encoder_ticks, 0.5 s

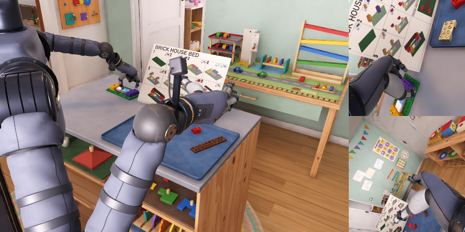R joints 0 38 30 141 73 -60 95, 443 -242 1175, 40 92 3, 90 -39 -19, 96, tips 15 -12 123, 21 106 124, 4 106 125, -13 107 122, -28 104 102. L joints -30 80 16 104 59 -44 8, 465 529 865, 2 23 -97, -99 13 1, 32, tips 15 -15 125, 15 -81 125, 6 -44 74, -10 -40 66, -22 -39 60. Torso joints 682. Base. Camera 123 -782 1421, 36 80 -47, 92 -40 2
2052,2476,2393,3654,2876,1364,3126,96,15,-12,123,21,106,124,4,106,125,-13,107,122,-28,104,102,1703,2953,2236,3230,2720,1550,2141,32,15,-15,125,15,-81,125,6,-44,74,-10,-40,66,-22,-39,60,682,0,0,2048

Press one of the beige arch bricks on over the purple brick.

2052,2475,2393,3656,2874,1364,3127,96,15,-12,123,21,106,124,4,106,125,-13,107,122,-28,104,102,1421,3198,2288,3353,2319,1805,2350,5,15,-33,125,16,-59,125,6,-43,74,-10,-40,66,-21,-39,60,683,0,0,2048
